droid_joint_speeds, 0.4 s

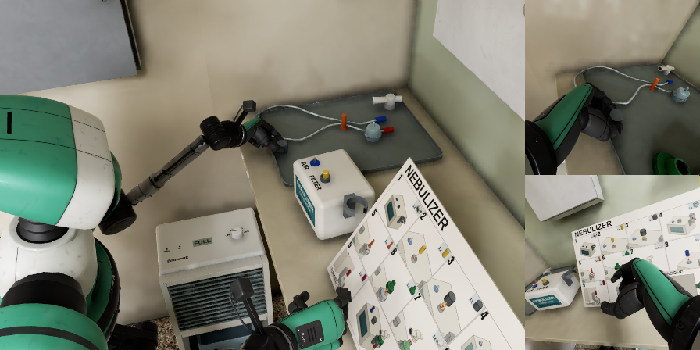R joints 42 73 -30 138 44 -35 99, 500 -100 143, 26 81 -52, 96 -19 20, 28, tips 15 17 125, 15 76 125, 6 44 74, -10 40 66, -21 39 60. L joints 9 31 23 123 5 -77 92, 528 486 29, 73 -9 -67, -12 -99 0, 16, tips 15 -25 124, 15 -68 125, 6 -44 74, -10 -40 66, -22 -39 60. Torso joints 174. Base. Camera 363 -643 867, 8 77 -64, 99 -15 -7

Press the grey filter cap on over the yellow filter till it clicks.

[0.00, 0.00, 0.00, 0.00, 0.00, 0.00, 0.00, 0.70, 0.000, 0.000, 0.000, 0.000, 0.000, 0.000, 0.000, 0.000, 0.000, 0.000, 0.000, 0.000, 0.000, 0.000, 0.000, 0.00, 0.00, 0.00, 0.00, 0.00, 0.00, 0.00, 1.00, 0.003, -0.037, -0.009, 0.005, 0.035, -0.011, 0.000, 0.000, -0.008, 0.000, 0.000, -0.006, 0.000, -0.002, -0.008, 0.000, 0.000, 0.000, 0.000]
